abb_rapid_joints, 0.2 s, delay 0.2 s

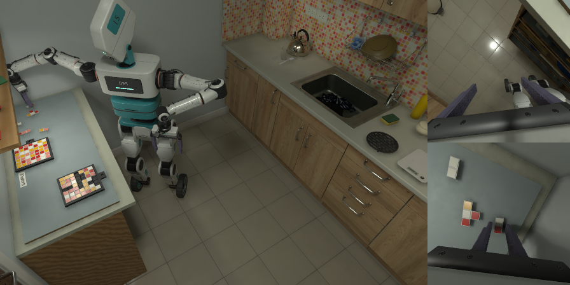R joints 79 115 -109 47 114 -73 -37, 12 -810 42, 0 0 -100, -57 -82 0, 38. L joints 119 66 -123 130 95 -78 61, 340 270 106, 0 0 -100, 0 -100 0, 128. Torso joints 393. Base. Camera 1350 669 1256, -69 -10 -72, -15 99 1
T_ROB_R: MoveAbsJ [79.0,114.8,-108.7,47.4,113.8,-72.6,-37.1], vmax, fine, tool0;
T_ROB_R: g_MoveTo 37.8;
T_ROB_L: MoveAbsJ [118.9,65.6,-123.4,130.5,94.6,-77.5,61.0], vmax, fine, tool0;
T_ROB_L: g_MoveTo 128.0;
Set_torso [393.4];
Set_base [0.0,0.0,0.0];

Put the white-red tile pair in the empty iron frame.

T_ROB_R: MoveAbsJ [80.8,114.2,-111.7,46.9,114.4,-71.2,-36.8], vmax, fine, tool0;
